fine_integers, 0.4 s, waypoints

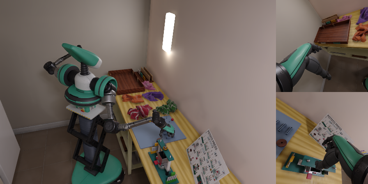R 21 -731 1084, 1 0 -100, 65 -76 0, 45, tips 15 6 121, 15 89 125, 6 44 74, -10 41 66, -21 39 60. L 394 314 1250, 0 0 -100, -100 0 0, 96, tips 15 12 123, 21 -106 124, 4 -106 125, -13 -107 122, -28 -104 102. Base. Camera -960 -1010 2044, 75 41 -52, 50 -87 4
2082,-73103,108395,-29489,-10788,-157,4522,1536,630,12142,1537,8915,12474,614,4389,7429,-953,4075,6559,-2129,3897,5970,39371,31401,125009,22207,-22209,36,9600,1506,1199,12309,2111,-10566,12424,396,-10620,12530,-1255,-10690,12154,-2813,-10439,10221,0,0,0

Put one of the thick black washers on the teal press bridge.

11731,-70382,104612,-28533,-13059,-78,2591,1637,1753,10697,1610,7362,10793,599,4342,7491,-954,4078,6573,-2064,3895,5923,39388,31365,125013,22203,-22208,29,9600,1504,1199,12309,2111,-10566,12424,396,-10620,12530,-1256,-10691,12154,-2814,-10439,10221,5,8,1
